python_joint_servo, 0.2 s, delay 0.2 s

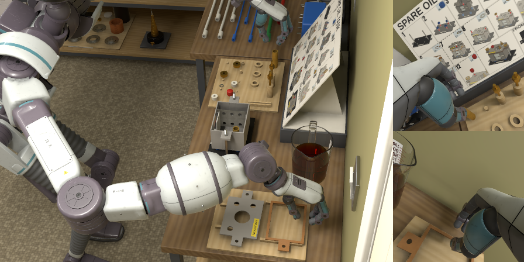R joints 103 52 -69 82 -122 60 -148, 927 -374 909, 5 0 -100, 100 0 5, 22, tips 22 37 153, 29 79 155, 6 79 155. L joints 145 62 -115 111 68 -59 57, 763 307 1000, 0 0 -100, -100 -1 0, 25, tips 21 -35 153, 33 -80 154, 9 -81 154. Torso joints 380. Base. Camera 934 -1412 2238, -19 69 -70, 98 20 -7
right.servo_j([1.798, 0.903, -1.201, 1.427, -2.133, 1.045, -2.578])
right.gripper.move(0.022)
right.move_thumb(0.022, 0.037, 0.153)
right.move_index(0.029, 0.079, 0.155)
right.move_middle(0.006, 0.079, 0.155)
left.servo_j([2.537, 1.086, -2.009, 1.946, 1.192, -1.037, 1.001])
left.gripper.move(0.025)
left.move_thumb(0.021, -0.035, 0.153)
left.move_index(0.033, -0.080, 0.154)
left.move_middle(0.009, -0.081, 0.154)
torso.move(0.380)
base.move(0.000, 0.000, 0.000)

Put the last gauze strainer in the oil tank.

right.servo_j([1.798, 0.904, -1.201, 1.428, -2.134, 1.045, -2.578])
right.move_thumb(0.022, 0.036, 0.153)
right.move_index(0.029, 0.080, 0.155)
right.move_middle(0.006, 0.080, 0.155)
left.servo_j([2.499, 1.111, -2.033, 1.921, 1.167, -0.979, 0.969])
left.move_thumb(0.022, -0.036, 0.153)
left.move_index(0.033, -0.080, 0.155)
